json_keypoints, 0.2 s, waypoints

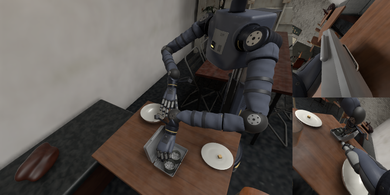R 406 70 823, 4 6 -100, 50 86 7, 30, tips 56 104 74, 27 144 97, 5 153 102, -17 145 98, -39 121 88. L 535 353 762, -5 15 -99, -75 -66 -7, 13, tips 16 -27 124, 15 -67 125, 7 -44 74, -10 -40 66, -21 -39 59. Camera 639 769 1467, -9 -80 -60, -98 17 -9
{"right": {"points": [400.8, 63.2, 943.0, 393.3, 49.0, 821.5, 418.2, 91.7, 825.1], "thumb": [55.8, 104.0, 74.3], "index": [26.8, 143.8, 96.8], "middle": [4.5, 153.4, 101.9], "ring": [-17.4, 144.7, 97.6], "little": [-39.1, 121.0, 87.8]}, "left": {"points": [540.2, 334.8, 880.7, 522.3, 342.0, 761.1, 547.2, 363.8, 763.3], "thumb": [15.5, -27.2, 124.3], "index": [15.4, -66.8, 125.2], "middle": [6.7, -43.8, 73.8], "ring": [-9.9, -40.2, 65.6], "little": [-21.4, -39.3, 59.5]}}

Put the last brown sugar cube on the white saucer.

{"right": {"points": [400.8, 63.2, 942.9, 393.2, 49.0, 821.4, 418.1, 91.7, 825.0], "thumb": [55.8, 104.1, 74.2], "index": [26.9, 143.7, 96.9], "middle": [4.4, 153.4, 101.9], "ring": [-17.4, 144.4, 97.8], "little": [-39.3, 122.3, 85.4]}, "left": {"points": [540.2, 335.0, 878.6, 522.1, 341.7, 758.9, 547.7, 364.1, 761.2], "thumb": [15.5, -26.5, 124.4], "index": [15.3, -67.3, 125.4], "middle": [5.7, -43.8, 74.0], "ring": [-9.9, -40.2, 66.7], "little": [-21.1, -38.5, 59.2]}}
